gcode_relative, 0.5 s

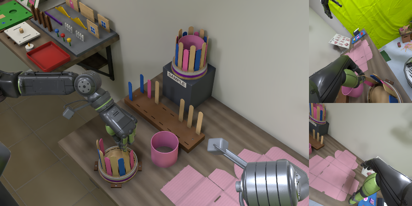R 453 -319 399, 0 0 -100, 100 0 0, 96, tips 15 -12 123, 21 106 124, 4 106 125, -13 107 122, -28 104 102. L 436 109 158, 1 -17 -99, -12 98 -17, 0, tips 16 -38 125, 18 -50 125, 7 -45 62, -10 -43 55, -22 -42 51. Base. Camera 72 -393 1015, 48 49 -73, 71 -70 0

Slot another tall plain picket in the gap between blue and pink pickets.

T2 G91 G1 X-0.6 Y-10.1 Z-3.3 A5.7 B0.1 C0.5 S0.4
